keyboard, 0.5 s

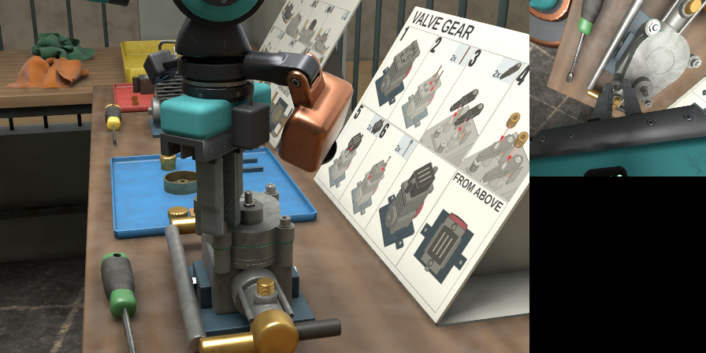R -41 257 589, 0 100 0, 52 0 85, 17. Camera 373, 0 35 94, 100 0 0

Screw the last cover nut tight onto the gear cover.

> d1 q60
